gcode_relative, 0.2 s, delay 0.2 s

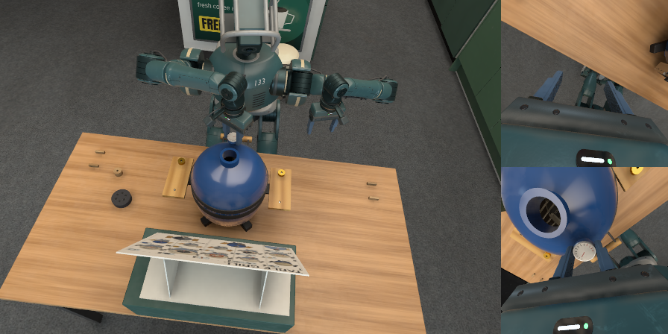R 410 -5 1095, 2 1 -100, -51 -86 -2, 38. L 254 304 1002, 1 0 -100, 26 -97 0, 78. Base. Camera 1043 63 1879, -56 0 -83, -9 99 5

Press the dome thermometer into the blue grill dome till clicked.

T1 G91 G1 X0.0 Y0.0 Z0.0 A0.0 B0.0 C0.0 S53.9
